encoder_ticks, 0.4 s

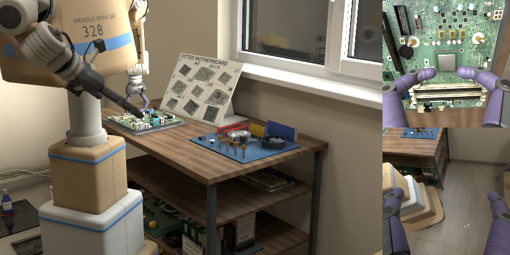R joints 24 89 -24 117 -52 34 153, 323 -311 369, 19 74 -65, 93 -35 -12, 126, tips 0 -74 146, 0 74 147. L joints -10 19 120 66 21 -88 -78, -183 616 45, 0 -1 -100, -48 -88 1, 29, tips 0 23 130, 0 -22 130. Torso joints 627. Base. Camera 921 -1224 651, -39 87 -30, 91 41 -1
2319,3064,1778,3382,1454,2433,3788,126,0,-74,146,0,74,147,1937,2266,3408,2800,2290,1044,1164,29,0,23,130,0,-22,130,627,0,0,2048

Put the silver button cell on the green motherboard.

2320,3064,1778,3382,1453,2433,3788,126,0,-74,146,0,74,147,1962,2211,3350,2920,2333,1003,1200,22,0,20,130,0,-19,130,627,0,0,2048
